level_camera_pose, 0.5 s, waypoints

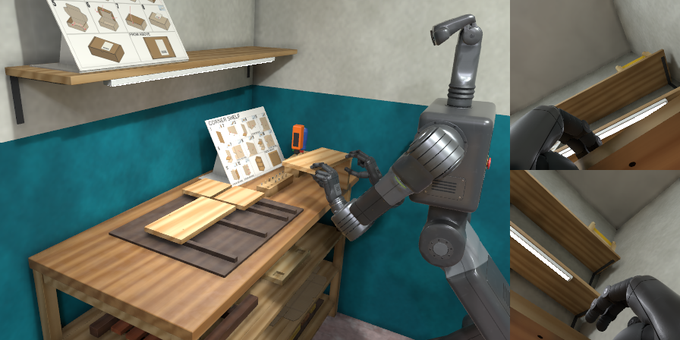R 392 548 1656, -82 0 57, 2 -100 2, 38, tips 15 20 125, 23 73 125, 6 73 126, -10 40 66, -21 39 59. L 238 542 1532, -73 -20 65, -16 98 13, 11, tips 15 -35 123, 23 -62 124, 6 -60 125, -10 -43 56, -22 -42 51. Base. Camera 689, 1 34 94, 100 -3 0
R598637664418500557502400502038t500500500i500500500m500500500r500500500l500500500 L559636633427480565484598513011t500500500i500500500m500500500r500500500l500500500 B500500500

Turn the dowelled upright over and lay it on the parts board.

R591637669418500557502400502038 L560635633426495567496600504000t504477491i500502499m499519490
